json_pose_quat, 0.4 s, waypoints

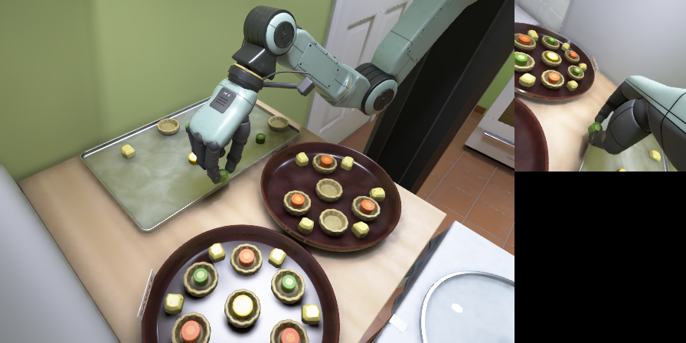R 689 -146 83, 4 0 -100, 100 3 4, 8, tips 19 36 149, 21 73 151, 8 53 80, -13 49 72. Base. Camera 969 167 511, -54 -44 -71, -68 73 7
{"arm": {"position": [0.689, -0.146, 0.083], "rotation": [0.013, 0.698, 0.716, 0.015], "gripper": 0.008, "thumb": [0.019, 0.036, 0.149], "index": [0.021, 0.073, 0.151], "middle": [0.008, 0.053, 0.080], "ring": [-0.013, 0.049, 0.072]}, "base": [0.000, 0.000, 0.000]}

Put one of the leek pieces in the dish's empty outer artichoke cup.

{"arm": {"position": [0.649, -0.066, 0.091], "rotation": [0.010, 0.697, 0.717, 0.014], "gripper": 0.000, "thumb": [0.020, 0.044, 0.148], "index": [0.022, 0.066, 0.149], "middle": [0.008, 0.052, 0.081]}}
